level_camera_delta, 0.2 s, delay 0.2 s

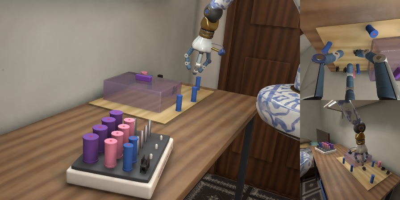R 213 317 1420, -17 97 16, -90 -9 -42, 38, tips 0 -27 147, 23 13 146, -24 14 146. Base. Camera 445, 2 31 95, 100 -6 0

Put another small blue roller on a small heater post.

R528526584499516503499t500499500i500500500m500500500 B500500500
